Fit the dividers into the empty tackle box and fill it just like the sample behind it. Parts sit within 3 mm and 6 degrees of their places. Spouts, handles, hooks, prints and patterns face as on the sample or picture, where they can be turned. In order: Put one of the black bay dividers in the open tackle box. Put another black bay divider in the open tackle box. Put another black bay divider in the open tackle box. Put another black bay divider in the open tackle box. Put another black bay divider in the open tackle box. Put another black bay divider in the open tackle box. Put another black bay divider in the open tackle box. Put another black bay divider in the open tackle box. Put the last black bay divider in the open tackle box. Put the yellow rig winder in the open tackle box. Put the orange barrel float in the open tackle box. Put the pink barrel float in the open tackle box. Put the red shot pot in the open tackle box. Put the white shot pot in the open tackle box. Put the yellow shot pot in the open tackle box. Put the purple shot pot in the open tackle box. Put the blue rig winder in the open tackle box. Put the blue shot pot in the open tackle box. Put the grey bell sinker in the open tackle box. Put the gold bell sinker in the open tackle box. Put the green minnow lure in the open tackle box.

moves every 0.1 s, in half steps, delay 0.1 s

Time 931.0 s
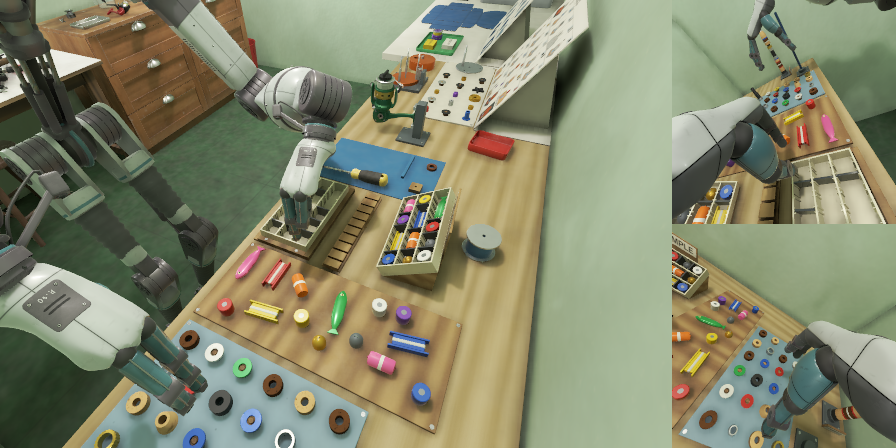C546 R437602291500600500589500455119t521486652i530630654m506630655e318608309 L477624370494599486520515597038t521481656i522399658m508445593e438614493

Lt501525496i500479496
Lt500513497
hold
hold
hold
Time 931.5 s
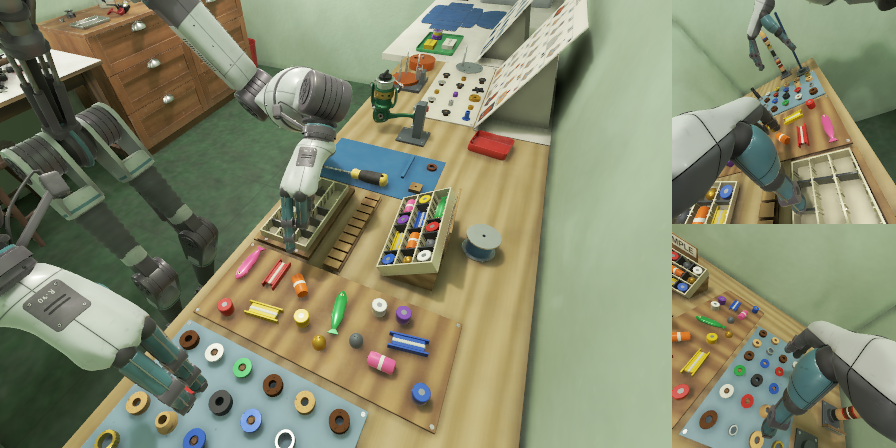C546 R437602291500600500589500455119t521486652i530630654m506630655e318608309 L477624370494599486520515597085t521514652i522371653m508445593e438614493

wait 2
L496502485t500493501i500510502
L495502471502500499500t500489501i500513502e499506470
L493502462t500487501i500515501
L495502461503502498500t500488500i500512500
L493502462t500489500i500511500
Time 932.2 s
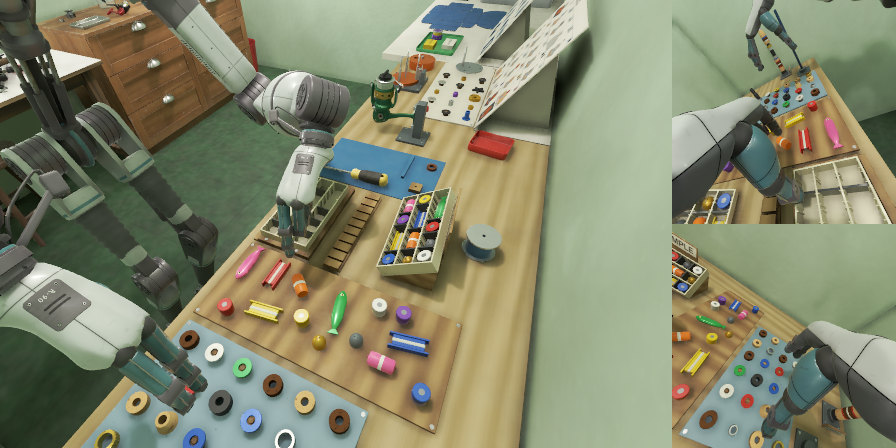C546 R437602291500600500589500455119t521486652i530630654m506630655e318608309 L476625364495599487520514597066t522502653i522386654m508445593e438615489

L493502462502500499500t500489500i500510497
L494502464502500499500t500490498i500511491
L493502462503500498500t501490492i502510486
L492502463t502489484i503509484
L493502462502500499500t502490482i502509489
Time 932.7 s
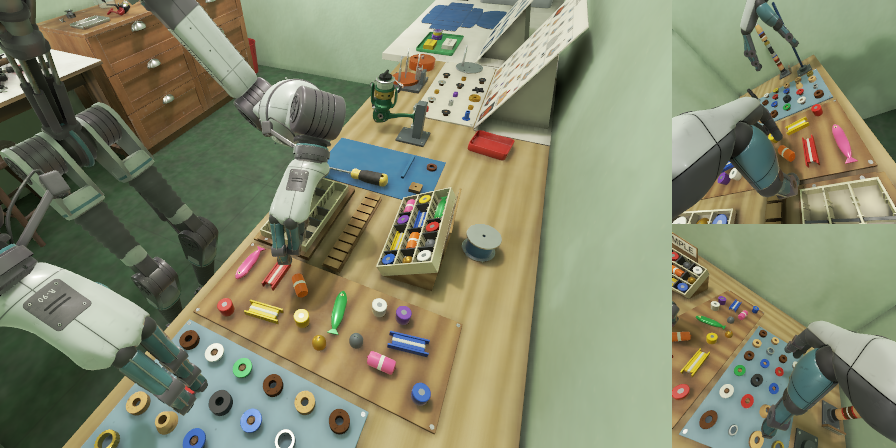C546 R437602291500600500589500455119t521486652i530630654m506630655e318608309 L474626354496599489521511597036t523482646i524406640m508445593e441615478

L493502462502502499500t501493488i501504495
L493502462503502498500t500494494i500503499
L493502462i500503500
L493502462502500499500
L493502465502500499500
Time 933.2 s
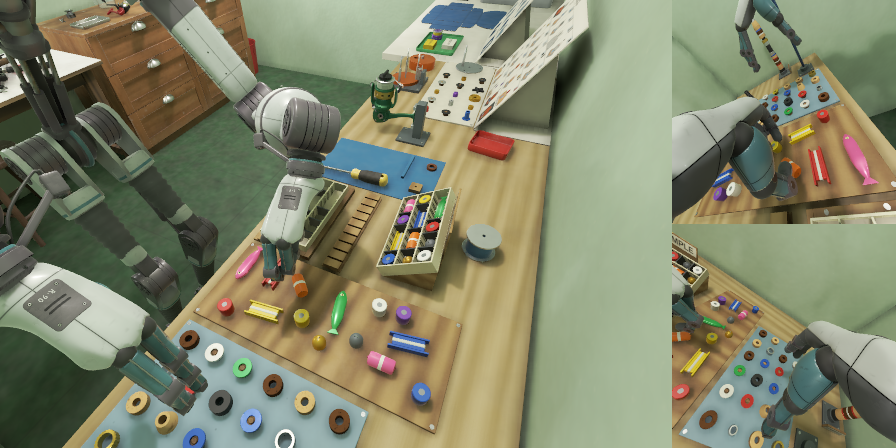C546 R437602291500600500589500455119t521486652i530630654m506630655e318608309 L472626344497600492522509597024t524473633i525412635m508445593e442614469

L493502462502500499500
L493504462502500499500t500498500i500502499m500500498
L493504462502500499500t501500500i500500501m501500500e515488473
L493506465503500498500i500501500e526482482
L496508465t500499500i500499500m500500501e526482482
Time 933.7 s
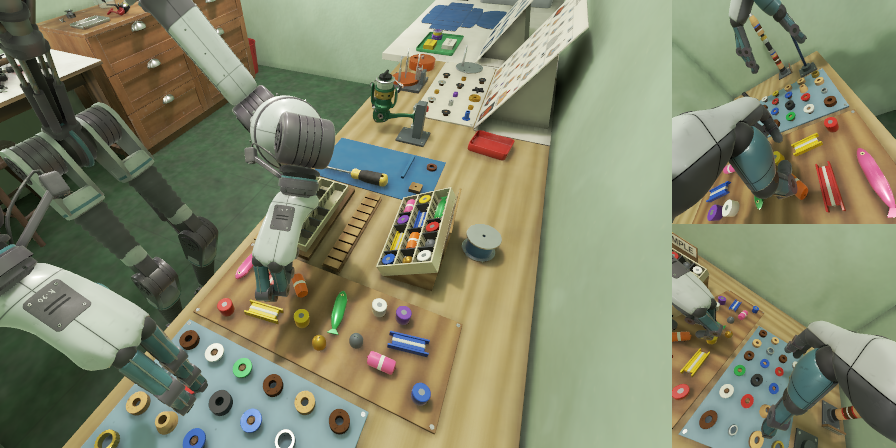C546 R437602291500600500589500455119t521486652i530630654m506630655e318608309 L471627335498600494522507597022t524472633i525413635m509445592e444613462

L494514467502500499500e526482485
L494520469502502499500e527480489
L497530480e515488496
L499538488500500500500e497500500
L498528497
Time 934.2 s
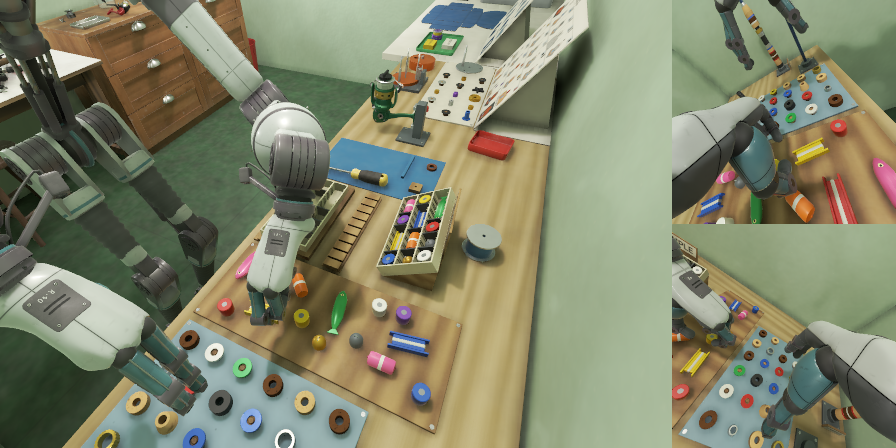C546 R437602291500600500589500455119t521486652i530630654m506630655e318608309 L470633328499600496523504597021t524471633i525413635m508445593e450608459

hold
hold
L500500500
L499502498
L488512501
L478522502
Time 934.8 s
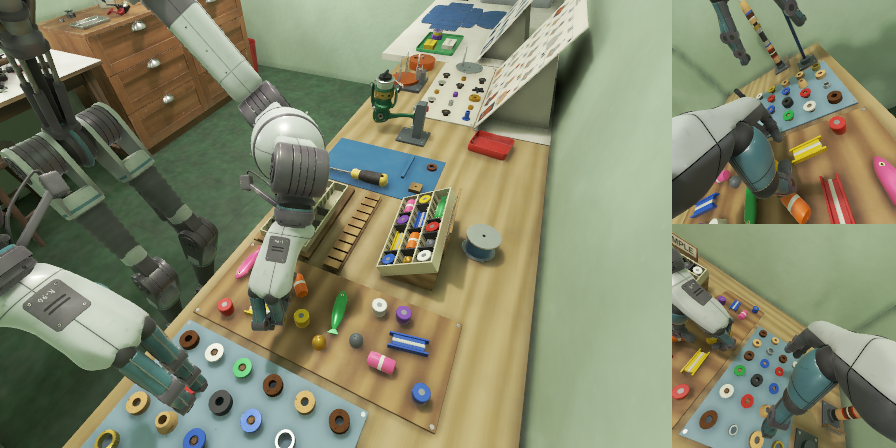C546 R437602291500600500589500455119t521486652i530630654m506630655e318608309 L469635328499600496523504597021t524471633i525413635m508445593e449609459

L481532502
L492534499
L497536500
L500532500
L501520502
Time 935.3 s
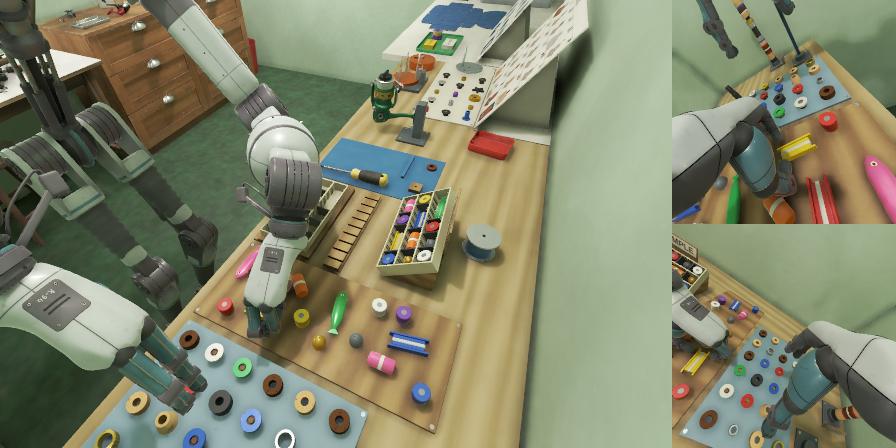C546 R437602291500600500589500455119t521486652i530630654m506630655e318608309 L466644328499600496523504597021t524471633i525413635m508445593e445612460

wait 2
Lt500501501
Lt500499501i500501500
Lt500496501i500505500
hold
Li500505500
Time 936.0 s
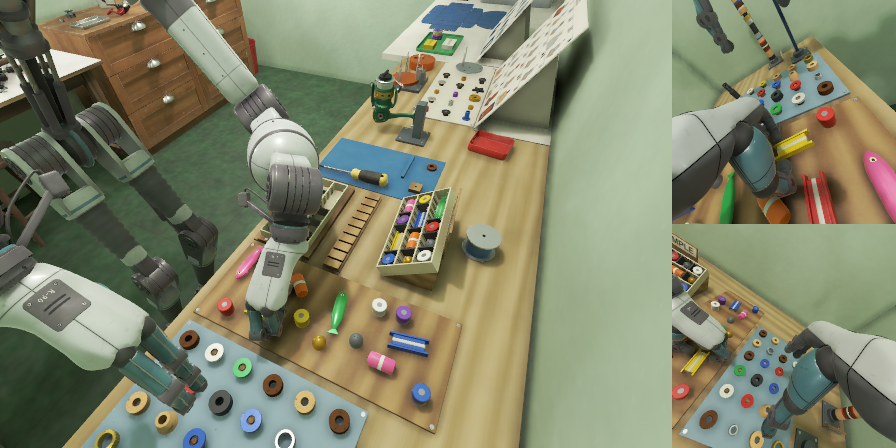C546 R437602291500600500589500455119t521486652i530630654m506630655e318608309 L466645328499600496523504597019t524470633i525414635m508445593e445612461

Lt500497500i500505500
hold
Lt500498500i500505500
Lt500502500i500501500
Lt501500500i500502499m500500499
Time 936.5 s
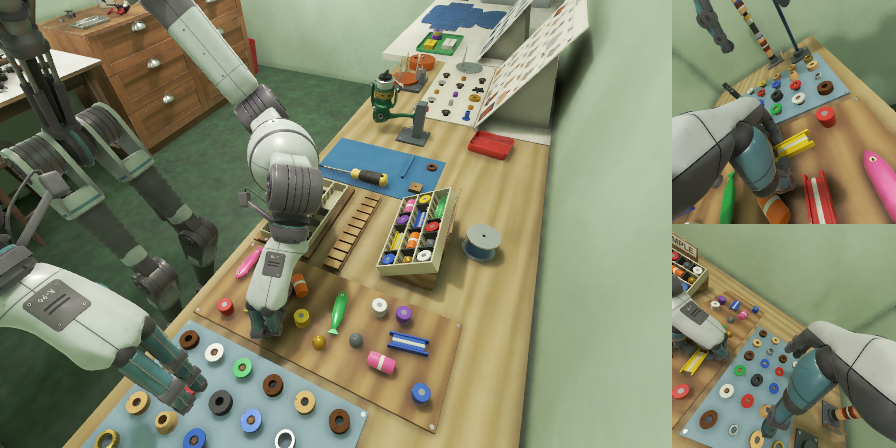C546 R437602291500600500589500455119t521486652i530630654m506630655e318608309 L466645328499600496523504597013t524466633i526421635m508445593e445612461

Lt501497499i501503498m500501496
L500498500t501496499i501504498
L500476500m500500496
L500450500t500496499i500505499m500500496
L502426499t500496499m500500496
L499424506503496500500i501506499m500500496
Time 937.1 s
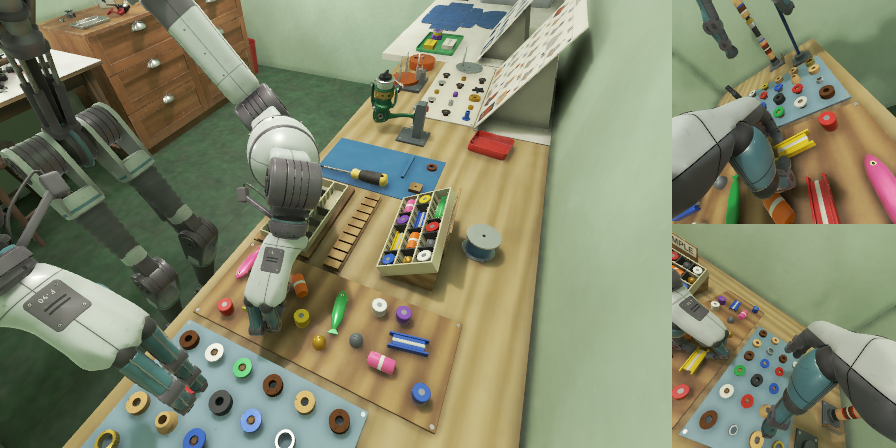C546 R437602291500600500589500455119t521486652i530630654m506630655e318608309 L466640328500600495523505597010t525465633i526422635m508446588e447611460

L499440534505480493500t500495499i501506498m500500496
L499466567509462485500
L499488595511448481500m501500496
L498496608513438477500
L499502615513434475500e443534570
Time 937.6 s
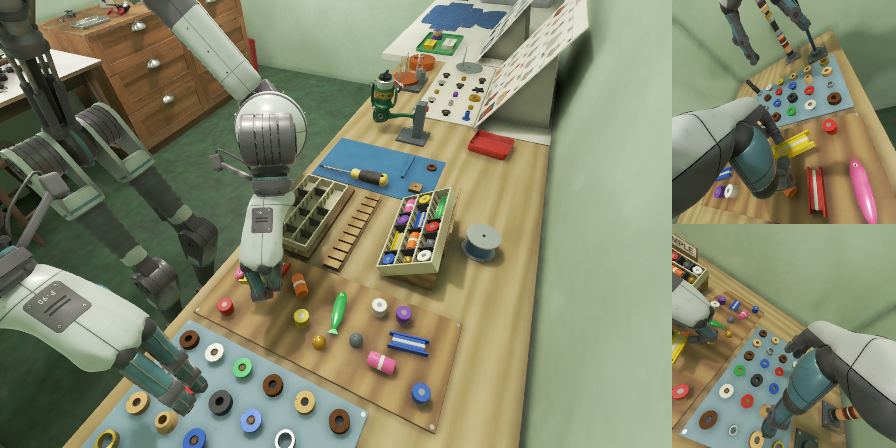C546 R437602291500600501589500455119t521486652i530630654m506630655e318608309 L467628340508600501500499600010t524465633i526422635m509446582e446612469

L499502615515432473500m500499498
L499502615516432475500
L501502614517432474500
L502504616517432474500
L502504616517434474500
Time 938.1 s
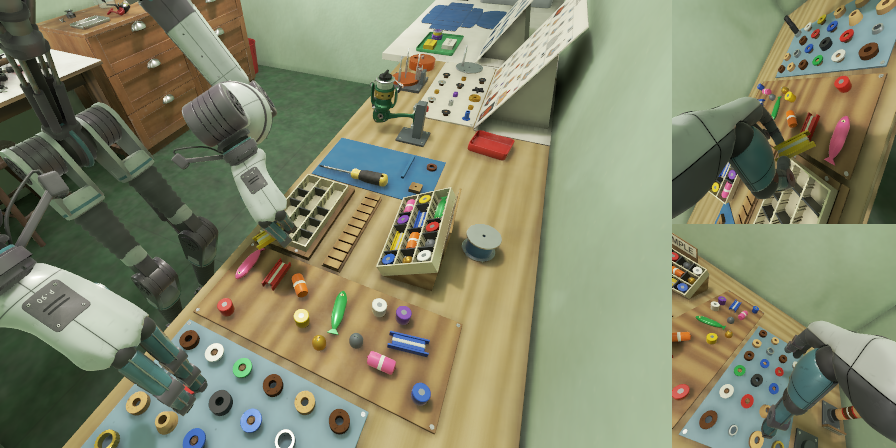C546 R437602291500600501589500455119t521486652i530630654m506630655e318608309 L467627370522595522443495582011t524465633i526422635m509445579e432619484

L501506611516440475500
L502508603514448479500e456514525
L502512574512458483500e442520504
L502516544511466489500e436522484
L499512518509480493500e460514481
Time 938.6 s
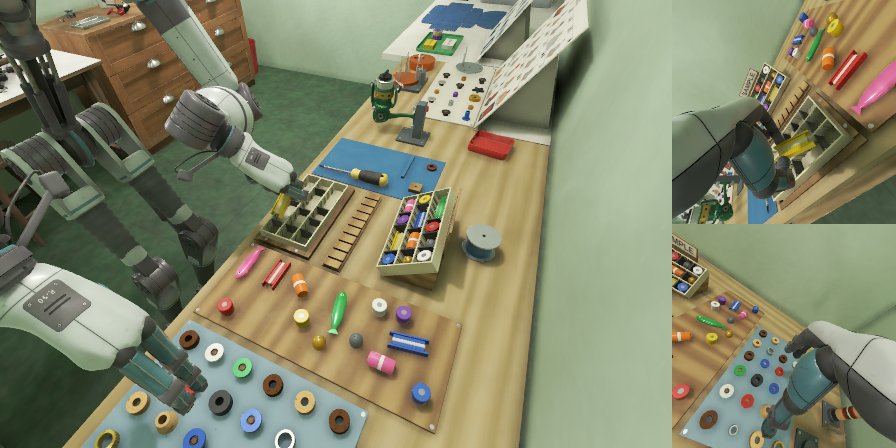C546 R437602291500600501589500455119t521486652i530630654m506630655e318609309 L468628398524588542410503544011t524465633i526422635m509445579e419623491

Le485506491
hold
hold
hold
hold
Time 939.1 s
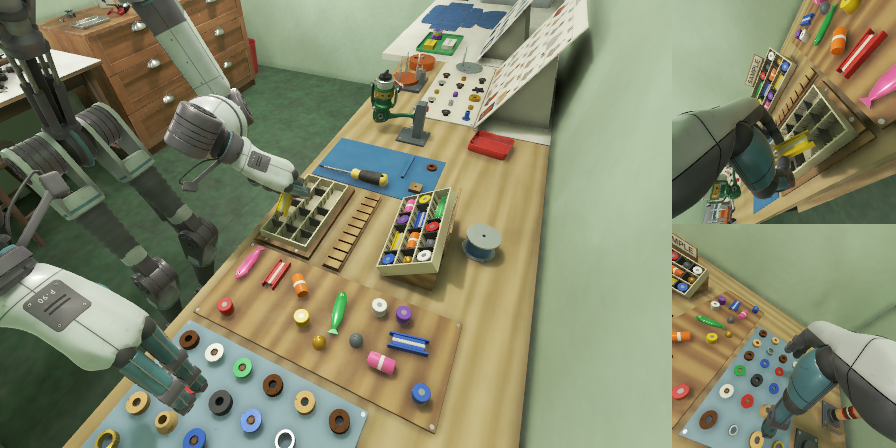C546 R437602291500600500589500455119t521486652i530630654m506630655e318608309 L468630400523585547407505536011t524465633i526422635m509445579e414625489

L499510498502502499500e487504503
L499518498502504499500e475506504
L497526500e467508503
L500526500500502500500e466508502
L500528500e466508502
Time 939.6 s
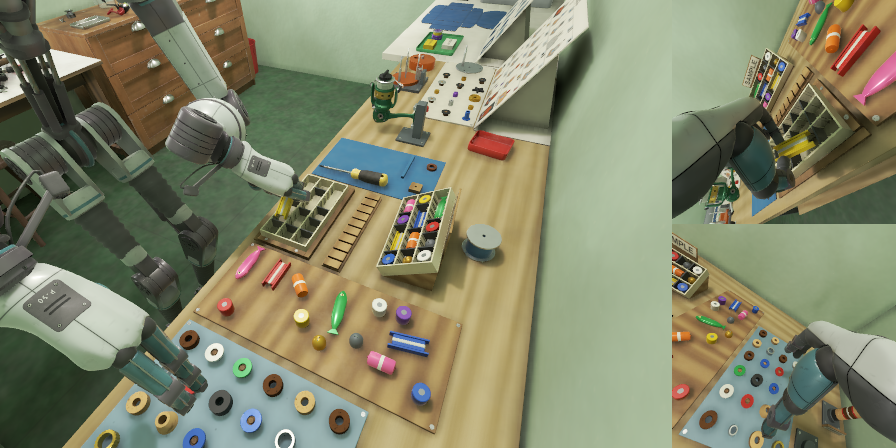C546 R437602291500600500589500455119t521486652i530630654m506630655e318608309 L468633400524585548408505538011t524465633i526422635m509445579e410626489

L500524500e467506500
Le478504502
L498504501
hold
L500502500
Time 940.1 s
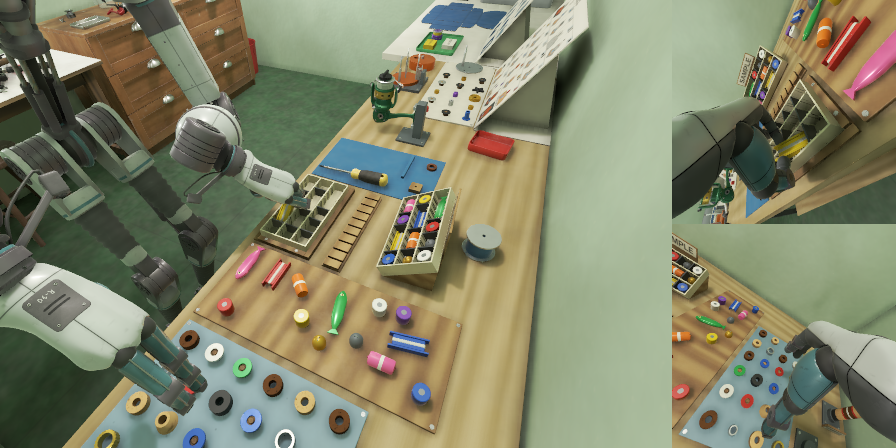C546 R437602291500600500589500455119t521486652i530630654m506630655e318608309 L468637400524585548408504538011t524465633i526422635m509445579e403628489

Lt501496498i501504498
Lt500499499i500501499
Lt500501500i500499500
hold
Lt500502500
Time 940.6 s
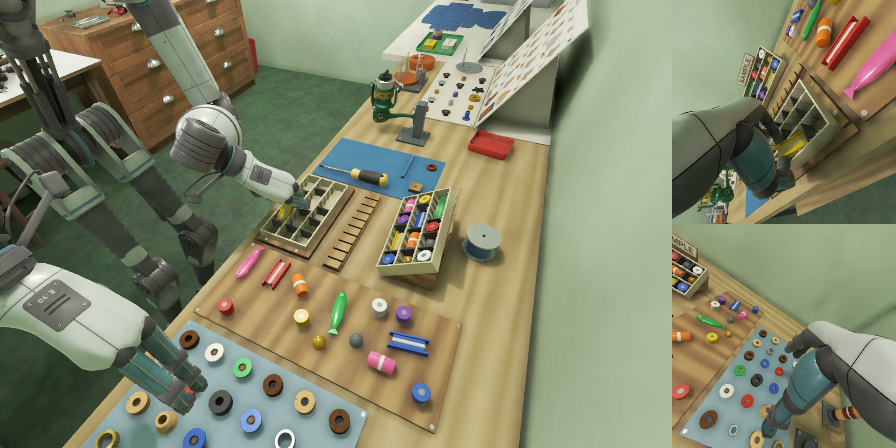C546 R437602291500600500589500455119t521486652i530630654m506630655e318608309 L468637400524585548408504538012t524465633i526421635m509445579e403628489

Li500499500
Lt500504501i500497500
Lt500506501i499492500m500501504
Lt500507500i499491499m500501508
Li499496500m500501510
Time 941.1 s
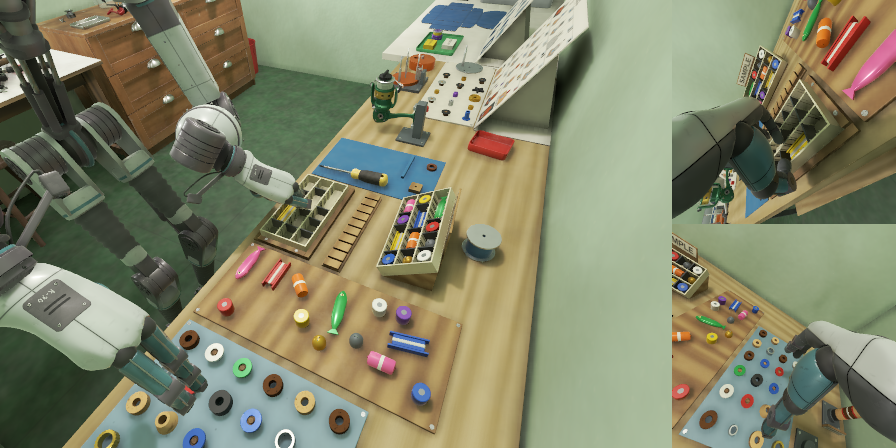C546 R437602291500600500589500455119t521486652i530630654m506630655e318608309 L468637400524585548408504538021t524471634i525414635m509446582e403628489

L500498500t500502500m499500508
L501480494497496500500t500498500m499500506e484506477
L504464482493490501500t500496500i500501500e481510454
L506468447483476501500m500500502e480512414
L512480415474464500500e482508380
